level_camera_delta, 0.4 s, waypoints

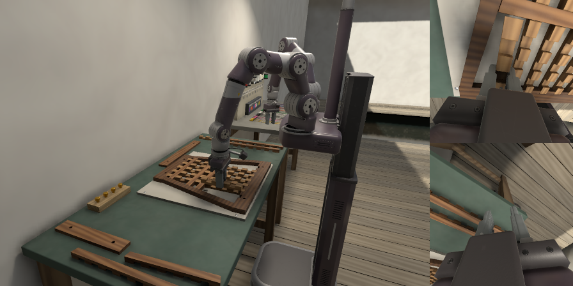R 370 434 1674, 0 100 0, 92 0 38, 34. L 31 493 932, 5 99 11, 39 -12 91, 21. Base. Camera 566, 0 33 94, 100 -1 0

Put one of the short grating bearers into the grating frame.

R499500500500500500500 L499512501500500500479 B500500500
